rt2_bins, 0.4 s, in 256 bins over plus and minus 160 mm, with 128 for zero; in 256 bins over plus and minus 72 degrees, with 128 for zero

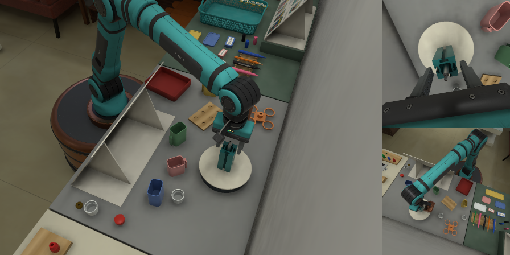R 836 -153 149, 0 0 -100, -97 -23 0, 57. Base. Camera 1049 -690 932, -35 52 -78, 81 58 3

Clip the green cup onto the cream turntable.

0 76 145 142 129 127 123 123 128 128 128
